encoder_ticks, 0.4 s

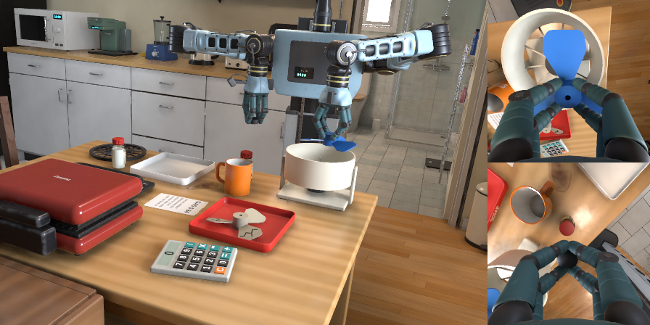R joints 97 55 -91 124 96 -91 -138, 385 -168 204, -1 0 -100, -89 -46 1, 0, tips 20 -6 130, 19 6 131, -19 4 129, -19 -8 129. L joints 108 24 -106 92 105 -81 -46, 482 66 206, 1 0 -100, 34 94 0, 12, tips 19 12 131, 19 -16 131, -19 -16 131, -19 14 130. Torso joints 658. Base. Camera 1736 31 498, -94 -15 -30, -18 98 6
3150,2669,1007,3463,3136,1009,482,0,20,-6,130,19,6,131,-19,4,129,-19,-8,129,3273,2327,838,3094,3248,1129,1524,12,19,12,131,19,-16,131,-19,-16,131,-19,14,130,658,0,0,2048

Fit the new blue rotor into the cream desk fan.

3149,2669,1007,3463,3136,1009,482,1,19,1,127,19,-8,124,-19,-3,126,-19,0,126,3272,2307,828,3149,3242,1159,1593,0,18,-3,124,19,8,119,-19,8,119,-19,-7,120,658,0,0,2048
